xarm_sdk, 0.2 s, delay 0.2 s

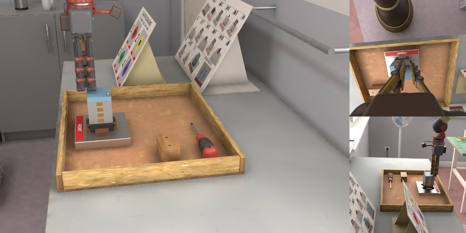R 460 211 137, 0 0 -100, -10 99 0, 15. Base. Camera 616 -842 494, 5 92 -40, 100 -5 0
arm.set_servo_cartesian([459.6, 211.3, 136.8, -179.9, -0.2, -174.2])
arm.set_gripper_position(100)
base.move(0.0, 0.0, 0.0)

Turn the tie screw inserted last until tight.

arm.set_servo_cartesian([459.6, 210.9, 136.4, -179.8, -0.3, -167.0])
arm.set_gripper_position(3)
base.move(0.1, 0.2, 0.0)
